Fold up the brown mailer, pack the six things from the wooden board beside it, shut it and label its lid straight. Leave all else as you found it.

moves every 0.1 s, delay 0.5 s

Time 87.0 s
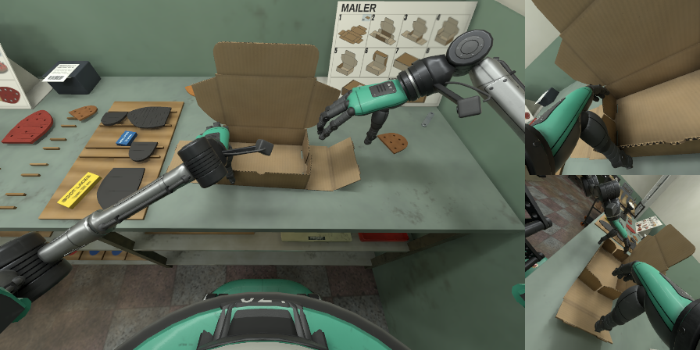C557 R552586332486599501401486507089t515494624i521596625m504600625r487601622l472600604e616561259 L478604334504597523521522405096t516524617i521383618m504382618r488382615l472386595e408584260 E500550

R501529501t500509500i500495500m500494500r500489500l500489500
R492525501t500502500i500497500m500495500r500495500l500495500
R485518501t500502500m500497500r500497500l500494500 Lt499500500
R488510501t501504499i500496499m500498500l500496500
Rt500501500i500499500m500499500l500498500
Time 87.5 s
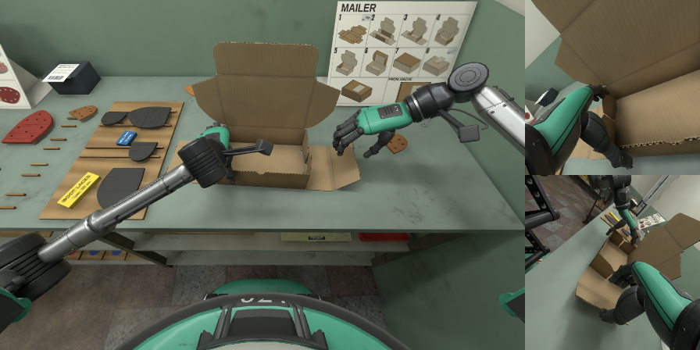C557 R560598330485599501401485507049t515515625i521577626m504580625r487582622l472586609e618562253 L478604334504597523520522405096t516524617i521383618m504382618r488382615l472386595e407584260 E500550

Rt500504500i500497500m500499500r500495500l500495500
Rt500499500i500502500r500499500l500499500 Lm500521505
Ri500498500m500498500r500497500l500498500
Ri500495500m500495500r500494500l500495500 Lt500501500
Ri500496500r500494500
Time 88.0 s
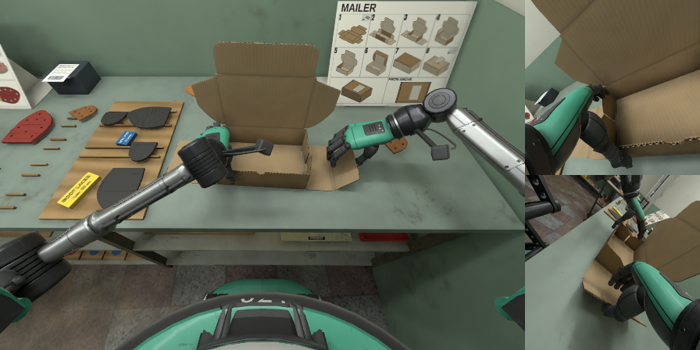C557 R556608330486599501401486507035t515522624i521571625m504573625r487573622l472576609e615566254 L478604334504597523520522405096t515523617i521383618m504382619r488382615l472386595e408584260 E500550

Ri500495500m500495500r500494500l500495500 Lt501501500
Ri500495500m500495500r500494500l500495500 Lt501500500
Rm500495500r500494500l500495500
Ri500495500m500495500r500494500l501495500
Ri500495500m500495500r500494500l501495500
